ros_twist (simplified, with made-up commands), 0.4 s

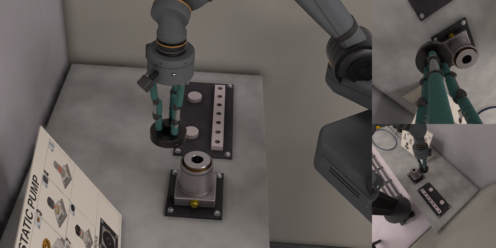R 385 400 1011, 1 1 -100, -36 -93 -2, 28. Camera -591 926 1880, 68 -40 -62, -49 -87 3

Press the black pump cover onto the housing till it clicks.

twist: {linear: {x: -0.163, y: -0.048, z: 0.100}, angular: {x: 0.00, y: 0.00, z: 0.00}}
gripper: {position: 0.018}
